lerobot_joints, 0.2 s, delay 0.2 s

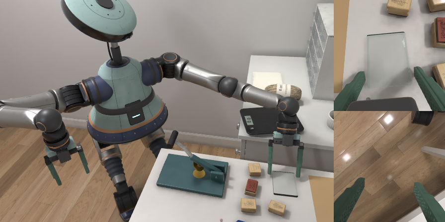R joints 136 62 -118 104 -67 98 -141, 394 -320 132, 0 0 -100, 0 100 0, 80. L joints 77 32 -45 38 76 -78 -43, 679 320 23, 41 -36 -83, -66 -75 0, 80. Torso joints 138. Camera 1118 -287 816, -74 33 -59, 47 88 -10
{"right_j1.pos": 136.2, "right_j2.pos": 61.6, "right_j3.pos": -117.9, "right_j4.pos": 104.1, "right_j5.pos": -66.7, "right_j6.pos": 98.4, "right_j7.pos": -141.0, "right_grip.pos": 100, "left_j1.pos": 77.2, "left_j2.pos": 31.6, "left_j3.pos": -45.2, "left_j4.pos": 37.8, "left_j5.pos": 75.5, "left_j6.pos": -78.3, "left_j7.pos": -43.3, "left_grip.pos": 100, "t1.pos": 138.0}

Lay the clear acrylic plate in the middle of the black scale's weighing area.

{"right_j1.pos": 136.2, "right_j2.pos": 61.6, "right_j3.pos": -117.9, "right_j4.pos": 104.1, "right_j5.pos": -66.7, "right_j6.pos": 98.4, "right_j7.pos": -141.0, "right_grip.pos": 100, "left_j1.pos": 77.1, "left_j2.pos": 30.5, "left_j3.pos": -45.3, "left_j4.pos": 36.0, "left_j5.pos": 75.2, "left_j6.pos": -77.3, "left_j7.pos": -44.1, "left_grip.pos": 100, "t1.pos": 138.0}
